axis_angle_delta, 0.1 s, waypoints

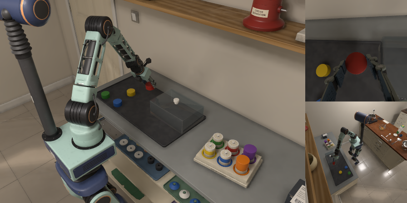R 596 244 959, 53 19 -83, 32 -95 -1, 56. Base. Camera -310 -869 1865, 52 62 -59, 75 -66 -5

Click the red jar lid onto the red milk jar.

position: -0.4 -14.4 2.4; rotation: 0.01 -0.11 -0.99 14.4; gripper: 4.7
base: 0.0 0.0 0.0
